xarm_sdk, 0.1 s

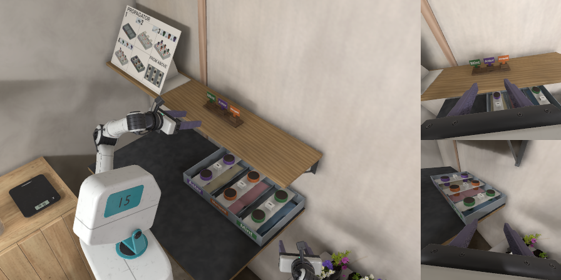R 565 -253 1017, 53 63 -57, 76 -65 0, 76. L 478 273 1304, 89 13 -43, 14 -99 0, 76. Base. Camera -77 -660 2153, 43 61 -66, 82 -57 -1
right.set_servo_cartesian([565.4, -252.9, 1017.3, -179.9, -55.1, 49.7])
right.set_gripper_position(503)
left.set_servo_cartesian([477.5, 273.2, 1304.3, 179.5, -64.3, 8.7])
left.set_gripper_position(507)
base.move(0.0, 0.0, 0.0)

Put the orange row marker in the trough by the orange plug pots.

right.set_servo_cartesian([565.3, -252.9, 1017.4, -179.9, -55.1, 49.7])
left.set_servo_cartesian([483.7, 268.9, 1304.3, 179.5, -64.3, 8.7])
left.set_gripper_position(474)
